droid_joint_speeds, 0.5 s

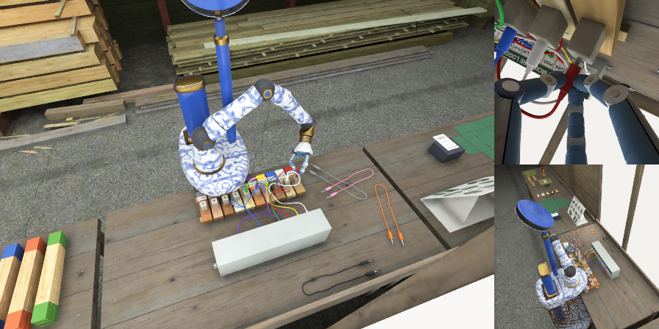R joints -99 56 -13 87 -39 78 51, 246 411 107, 74 -46 -50, 52 85 -1, 5, tips 0 -22 145, 6 0 148, -3 1 145. Torso joints 579. Base. Camera 899 -41 1092, -61 17 -77, 30 95 -3

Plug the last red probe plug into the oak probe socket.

[0.01, 0.04, 0.00, -0.01, 0.00, -0.02, 0.02, 0.72, 0.000, 0.006, -0.006, -0.005, -0.002, -0.010, 0.005, -0.002, -0.010, -0.001, 0.000, 0.000, 0.000]
